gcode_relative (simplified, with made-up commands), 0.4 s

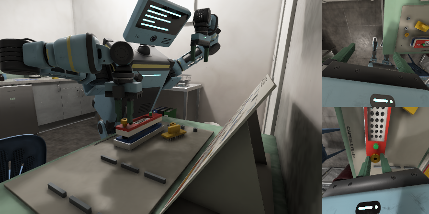R 417 -322 111, 0 0 -100, 86 51 0, 27. L 371 177 323, 0 0 -100, 0 -100 0, 110. Base. Camera 898 -627 282, -69 69 -23, 70 71 2

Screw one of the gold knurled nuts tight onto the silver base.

T1 G91 G1 X0.7 Y-0.7 Z-0.1 A0.4 B-0.1 C-47.6 S0.0
